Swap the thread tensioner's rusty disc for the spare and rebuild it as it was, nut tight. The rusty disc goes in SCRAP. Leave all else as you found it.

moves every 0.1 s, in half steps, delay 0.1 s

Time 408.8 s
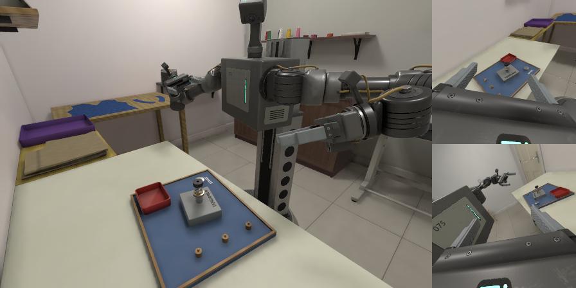C525 R468537478556507417419527448110e436575582 L529543346405529514524535590110e644526382

hold
B500500505
B500500518
L503500500 B500500536
B500500552
R503500497 L504500499 B500500563
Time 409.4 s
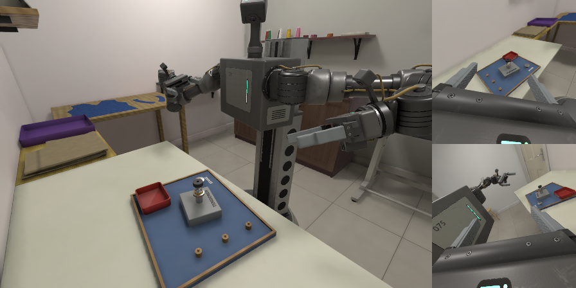C525 R470537471563507423424528441110e428575571 L543543345404529506516535592110e654526391

B500500568
L503500500 B500500567
B500500561
L500500500 B500500549
B500500535
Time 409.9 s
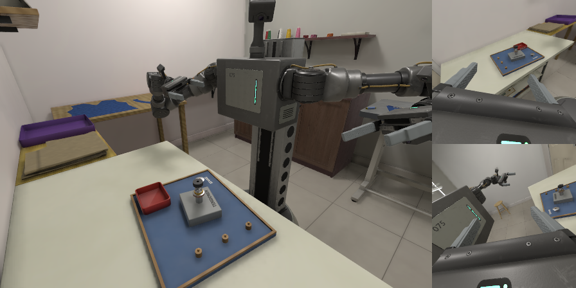C525 R478537453579507439440527425110e414575541 L578543346406529484495535594110e675526417

L496500501 B500500516
L494500500
R497500503
hold
hold
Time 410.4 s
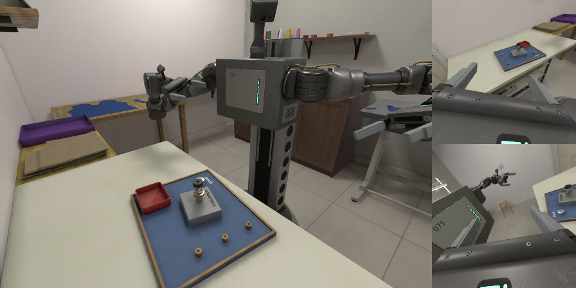C525 R479537451581507441442528424110e413575537 L581543347406529481492535593110e677526420

hold
hold
L497502500
L492504497500502500500
L485510492500506500500
L478514491501508499500e493514463
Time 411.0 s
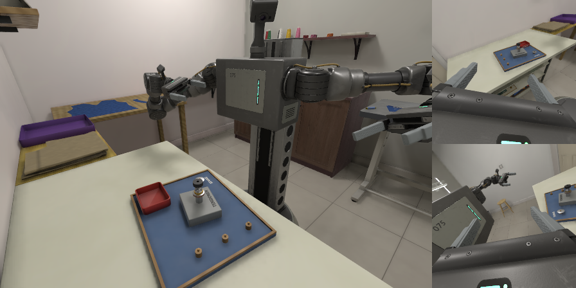C525 R479537451580507441442527424110e413575537 L580544346406529483494535594110e676526418

L469518488501512499500e492518450
L461522487501514499500e486516442
L454526486501516499500e481516433
L444528487500518497500e474516426
L437530485500520494500e470516413
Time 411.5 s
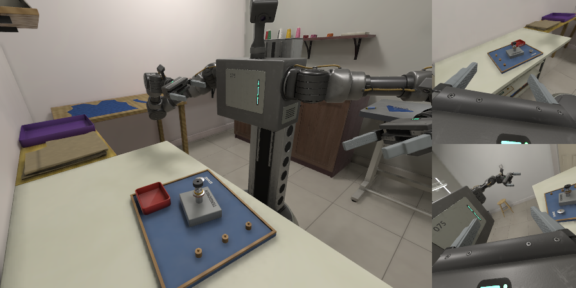C525 R479537451580507441442527424110e413575537 L569550343405530495506534594110e673531403

L428534488500522494500e462518407
L420532490499526493500e449514402
L412534494497528491500e441508396
L405534498495530489500e428504394
L404532503493532487500e418498395
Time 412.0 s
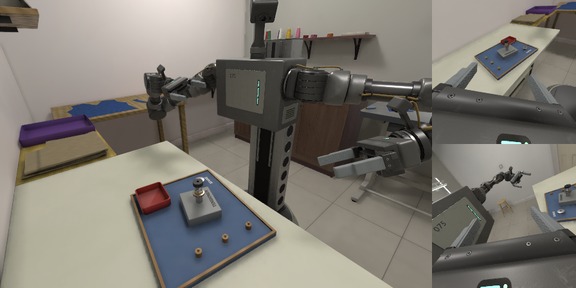C525 R479537451580507441442527424110e413575537 L549558341408537516529534590110e660533378

L402532510492534486500e410492395
L401530514491534484500
L400526517486534483500
L403524522484536480500
L406522525482536478500e375456425
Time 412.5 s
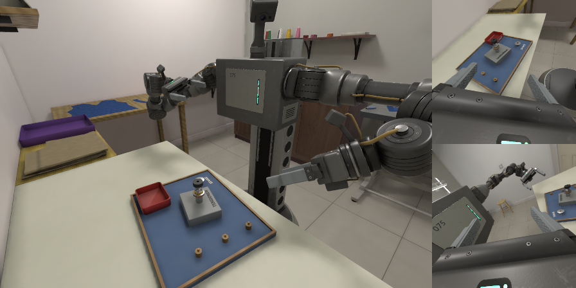C525 R479537451580507441442527424110e413575537 L525565344423551537559535573110e634529354

L411520525479536478500e373442438
L419514524477536478500
L424510527475536477500
L430508525472534476500e368432476
L437506521471532475500e369426489
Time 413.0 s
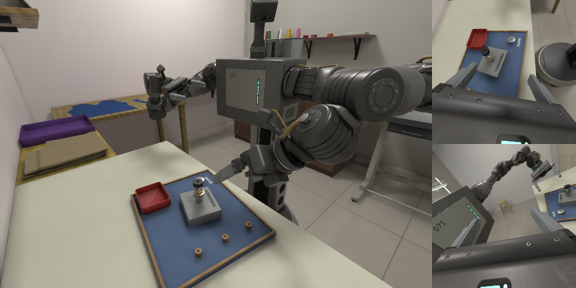C525 R479537451580507441442528424110e413575537 L505569351448572546584533544110e602515343

L446502518468528475500e374422503
L453496514468526475500e381426513
L459492511468526475500e387426523
L463488507470524476500e396432532
L469484505470520479500e403434539
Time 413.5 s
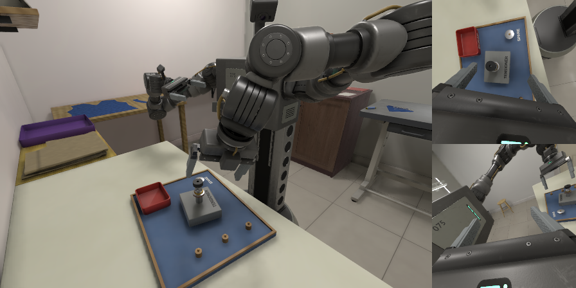C525 R479537451581507441442528424110e413575537 L493569354475591533597521515110e573496346

L472480502471518481500
L476478501472516482500
L479478501474514484500
L482476498475512485500
L484476498478512488500
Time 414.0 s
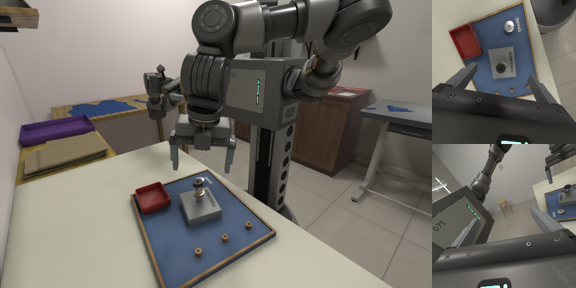C525 R479537451581507441442528424110e413575537 L487563354492599513600508498110e554484357

L487478498481510488500
L490482498483506491500
L493486498488504493500
L496490498493502496500
L497494500496502498500
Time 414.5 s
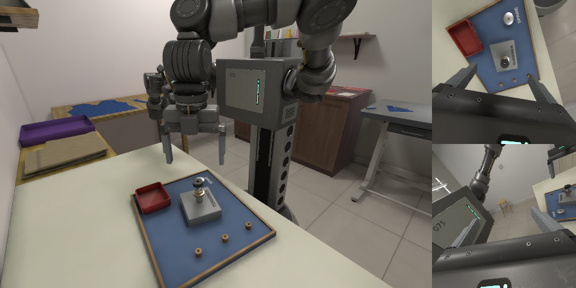C525 R479537451581507441442527424110e413575537 L485559354500600501600500492110e546478364

L500498500
hold
hold
L500510500500502500460
L501524499500504500460
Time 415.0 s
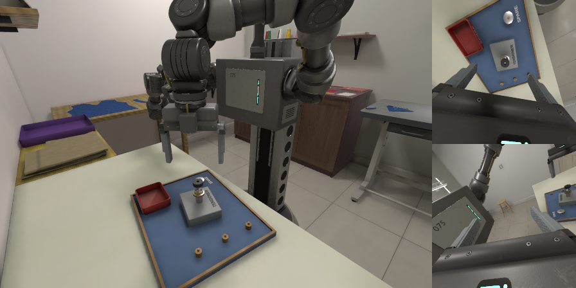C525 R479537451581507441442527424110e413575537 L485559354500600500600500491110e546478365

L504544499500508500460
L504558499500512500460
L503558500500510500460
L503550500500508500460
L500536500500504500472
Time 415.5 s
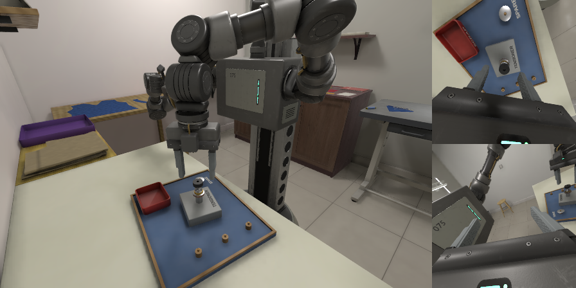C525 R479537451580507441442528424110e413575537 L485572354500600500599500484048e546484360

L500526500
L500514500
hold
hold
L501500501500500500483
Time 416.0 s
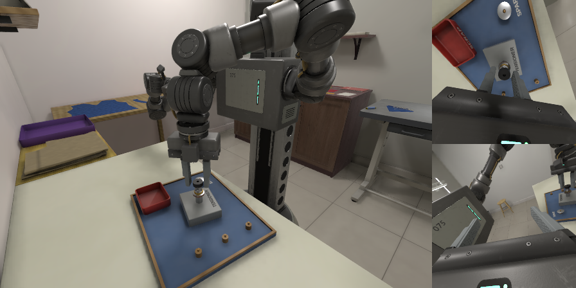C525 R479537451580507441442527424110e413575537 L485575354500600500599500483028e545487359

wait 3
L500500500500500500492
hold
hold
L500502500
L500504500500494500500
L500504500500460500500
L500504500500420500500e500510494
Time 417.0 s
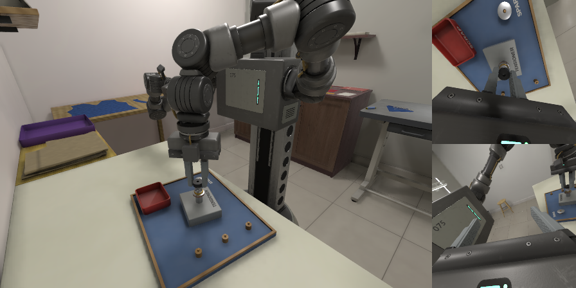C525 R479537451581507441442527424110e413575537 L485575354500600500600500492024e545487359

L500504500500392500500
L500504500500382500500
L500504500500378500500
L500504500500376500500e502512493
L500502500500376500500e503504497
